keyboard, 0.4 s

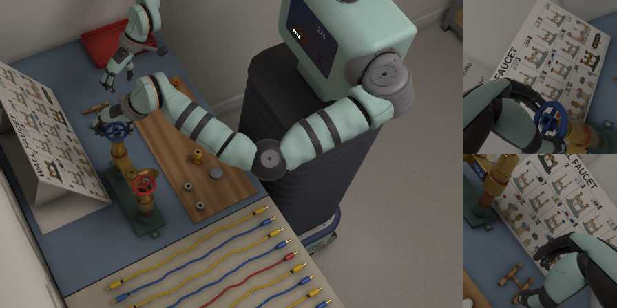R -180 1312 989, 0 100 -1, -76 -1 -65, 45, tips 12 10 104, 21 68 105, 5 68 105. L -167 1231 783, 0 100 -2, 100 0 3, 51, tips 14 -6 105, 20 -69 105, 5 -70 105. Base. Camera 1458, 8 86 51, 100 -9 0

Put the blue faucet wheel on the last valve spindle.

L> a1 f10 s1 k1 x15 thumb -2 1 0
